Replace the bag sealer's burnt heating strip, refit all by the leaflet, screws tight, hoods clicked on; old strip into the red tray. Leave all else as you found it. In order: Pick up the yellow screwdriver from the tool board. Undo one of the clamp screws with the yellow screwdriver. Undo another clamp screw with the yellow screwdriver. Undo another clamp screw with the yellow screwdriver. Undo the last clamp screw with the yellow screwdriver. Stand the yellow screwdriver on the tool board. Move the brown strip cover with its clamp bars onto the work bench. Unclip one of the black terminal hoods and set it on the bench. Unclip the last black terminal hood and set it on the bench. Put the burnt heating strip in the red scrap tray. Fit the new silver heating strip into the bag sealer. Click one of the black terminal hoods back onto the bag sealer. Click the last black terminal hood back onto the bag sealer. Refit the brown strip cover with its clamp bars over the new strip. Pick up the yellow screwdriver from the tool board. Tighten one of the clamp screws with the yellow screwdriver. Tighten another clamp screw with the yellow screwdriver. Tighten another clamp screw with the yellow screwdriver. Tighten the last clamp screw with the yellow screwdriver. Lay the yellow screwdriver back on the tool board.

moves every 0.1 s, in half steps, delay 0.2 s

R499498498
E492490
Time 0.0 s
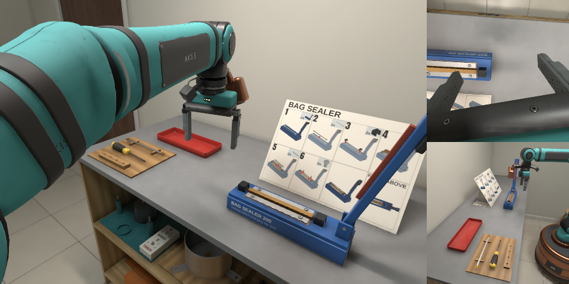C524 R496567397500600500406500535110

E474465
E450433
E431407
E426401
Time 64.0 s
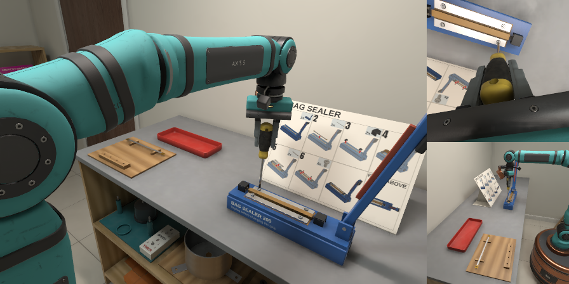C524 R533574410500600499405501533031

R499496498500644500500
R500496497500644500500
R498496499500644500500
R499498497500644500500
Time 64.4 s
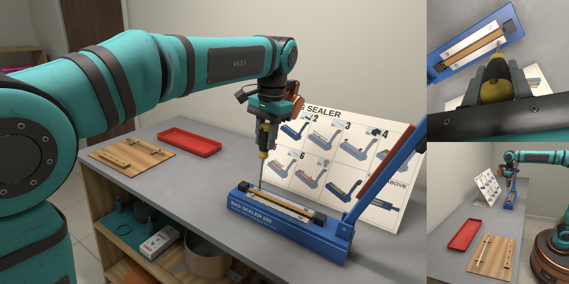C524 R533574410499600499458501591031

R497498497500644500500
R498498498500644500500
R498496498500644500500
R497496499500640500500
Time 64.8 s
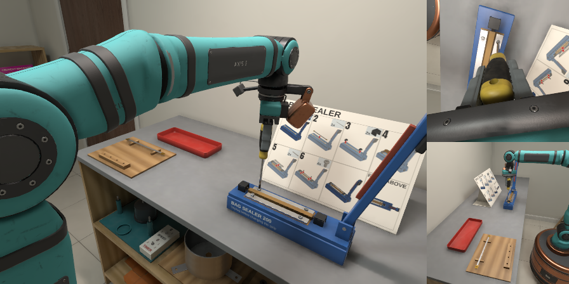C524 R533574409499600500537501593031

R498500497500606500500
R497506497
R498506499500490500500
R498504499500428500500
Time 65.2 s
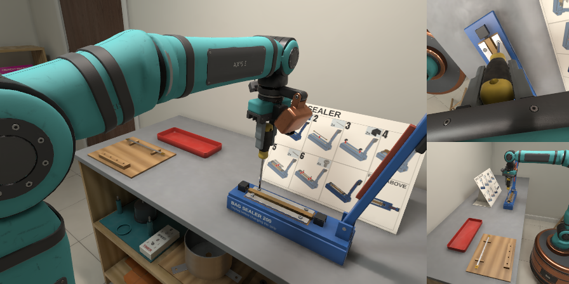C524 R533575409499600501585501553031

R498502499500384500500
R498502499500364500500
R499502499500358500500
R497502499500354500500
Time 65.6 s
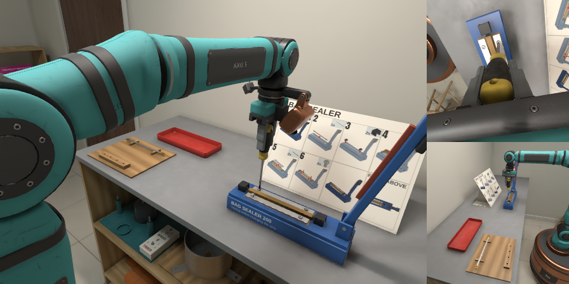C524 R533575409499600500559501581031

R498502501500354500500
R498502500500354500500
R498502500500354500500
R498502499500354500500
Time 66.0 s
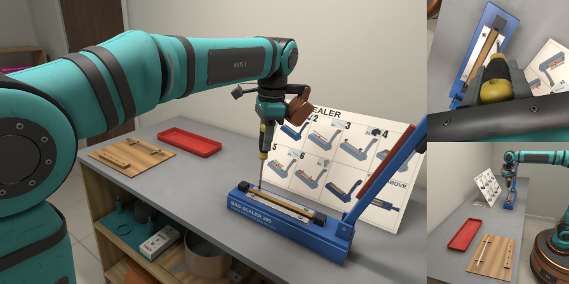C524 R533575410499600499473501596031

R498502499500354500500
R497502500500354500500
R497502500500354500500
R497502499500354500500
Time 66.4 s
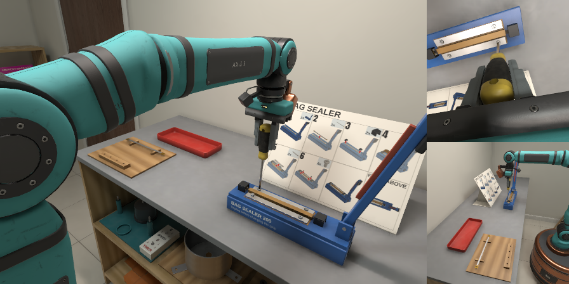C524 R533575410500600499412501547031

R498502499500354500500
R498502498500354500500
R498502498500354500500
R498502499500352500500
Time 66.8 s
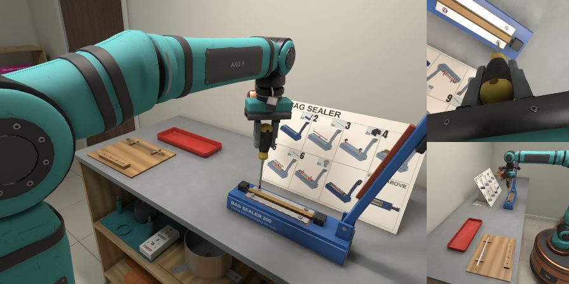C524 R533575410501600499402501479031

R497502498500352500500
R497502497500354500500
R498502497500354500500
R497502499498354501500
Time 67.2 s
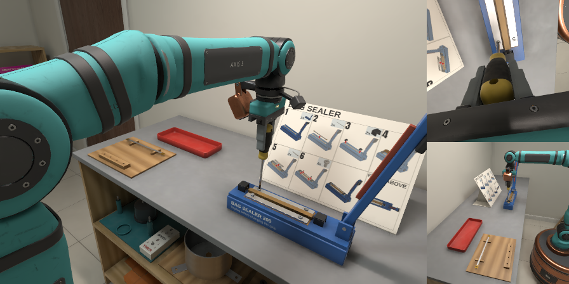C524 R533575409502600500457501410031

R498502499498354500500
R498502498498354500500
R498502498500382500500
R498502499500424500500
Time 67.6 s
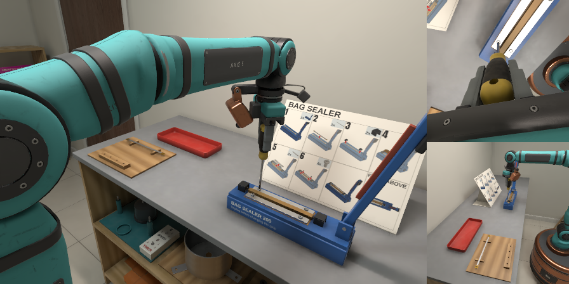C524 R533575409501600501535501406031

R498502499
hold
hold
hold
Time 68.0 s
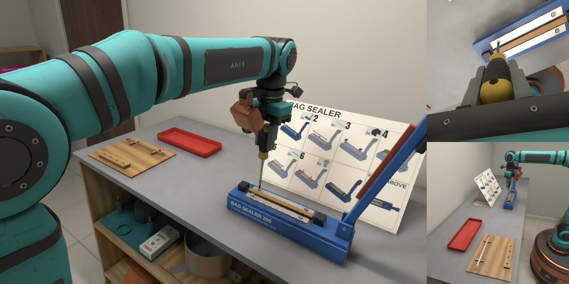C524 R533575409500600501563501422031

R498494499
R498488499500506500500
R498486499500544500500
R496488499500588500500
R496494499500622500500
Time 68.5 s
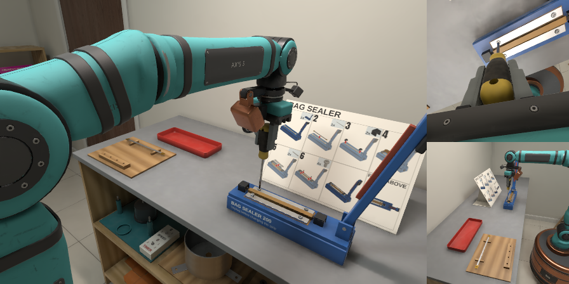C524 R533574409500600501559501419031

R497500501500638500500
R498500499502642501500
R498500500502644500500
R498498498502644500500
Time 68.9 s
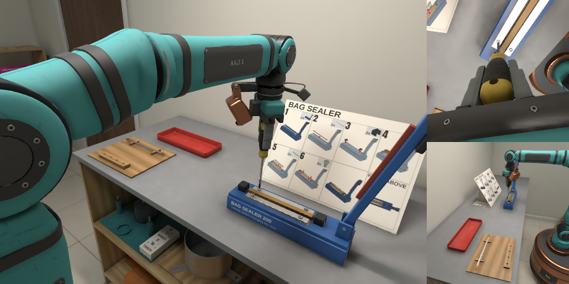C524 R533574410501600500491500400031

R499498498500644500500
R499498498500644500500
R500498500500644500500
R498496499501644498500
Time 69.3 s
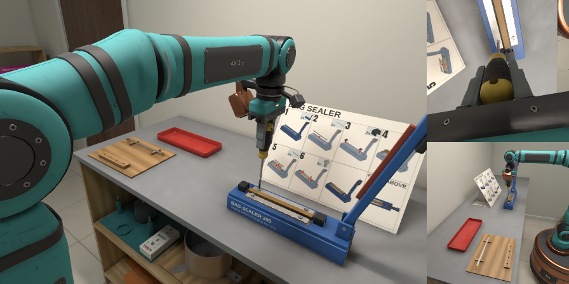C524 R533574410501600499422500437031

R498496499501644498500
R499496498501642498500
R500496498500642500500
R500498498500644500500
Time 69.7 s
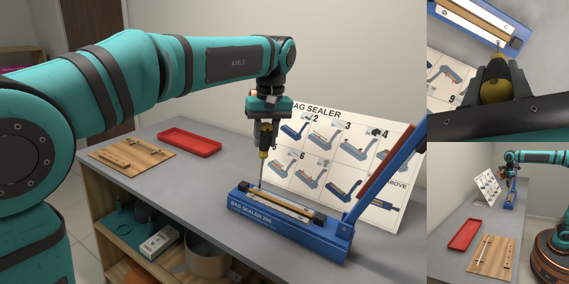C524 R533574410501600499400501503031

R499498498500644500500
R499498498500644500500
R499496499500644500500
R498496499500644500500
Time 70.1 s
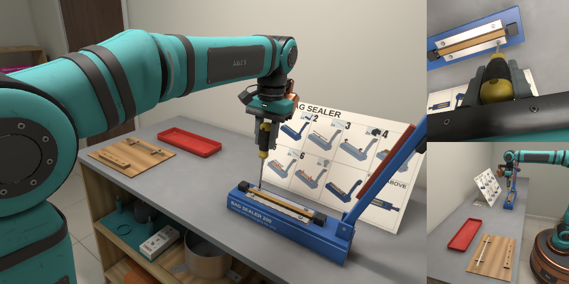C524 R533574410499600499440501580031

R497496497500644500500
R497498497500644500500
R498498498500644500500
R498498498500644500500
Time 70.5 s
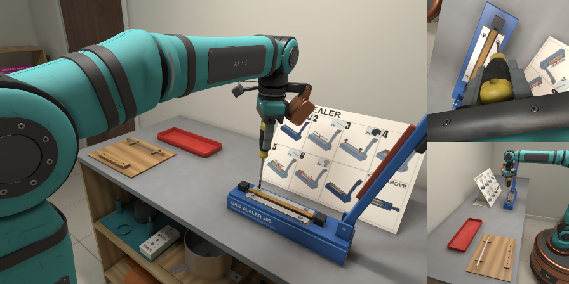C524 R533574409499600500517501599031

R497496499500640500500
R498500497500608500500
R497504497
R498506499499490502500
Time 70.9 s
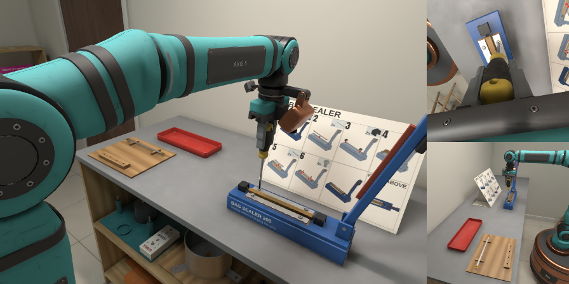C524 R533574409499600501581500559031

R498504499500428500500
R498502499500384500500
R498500499500364500500
R499500499500358500500
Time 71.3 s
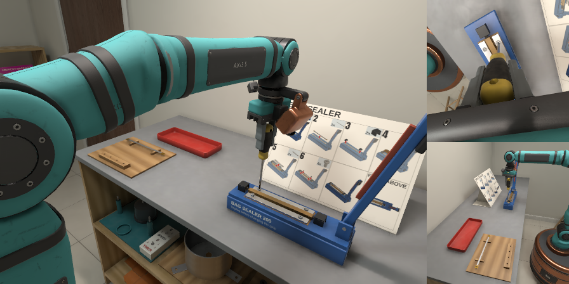C524 R533575409499600500573501569031

R497500499500356500500
R497500499500354500500
R498500500500354500500
R498500500500354500500
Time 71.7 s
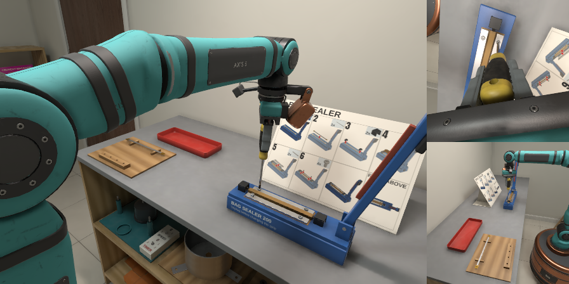C524 R533575409499600499493501600031

R498500499500354500500
R498500499500354500500
R497500500500354500500
R497500500500354500500
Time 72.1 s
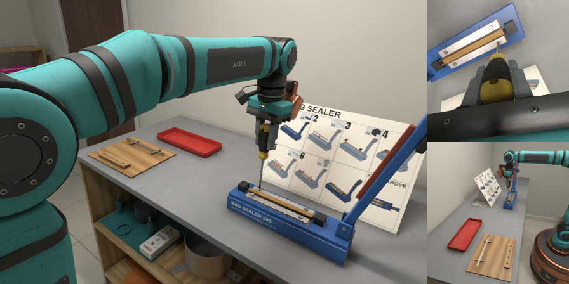C524 R533575410500600499423501564031

R497500499500354500500
R498500499500354500500
R498500498500356500500
R496500498500356500500
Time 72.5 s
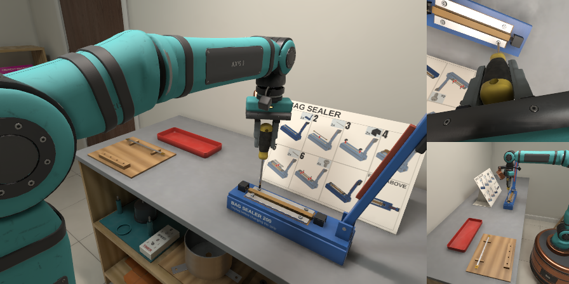C524 R533575410501600499400501498031

R496500499500354500500
R497500498500354500500
R498500499499354502500
R499500498498356501500
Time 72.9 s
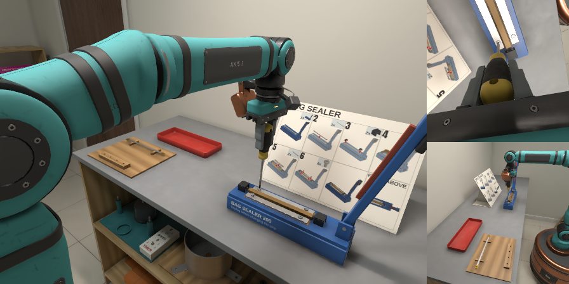C524 R533575410502600500440501420031

R499500498498356501500
R498500499500356500500
R498500498500354500500
R498496498500382500500
